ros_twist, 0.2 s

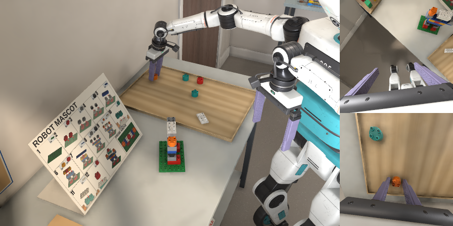R 416 -732 23, 10 -15 -98, 84 54 0, 44. L 368 60 277, 0 0 -100, 0 -100 0, 128. Base. Camera 977 673 1001, -32 -71 -63, -91 42 0

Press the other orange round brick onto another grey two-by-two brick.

right_twist: {linear: {x: 0.000, y: 0.000, z: 0.000}, angular: {x: 0.00, y: 0.00, z: 0.00}}
right_gripper: {position: 0.004}
left_twist: {linear: {x: 0.000, y: 0.000, z: 0.000}, angular: {x: 0.00, y: 0.00, z: 0.00}}
left_gripper: {position: 0.128}
cmd_vel: {linear: {x: 0.000, y: 0.000}, angular: {z: 0.00}}
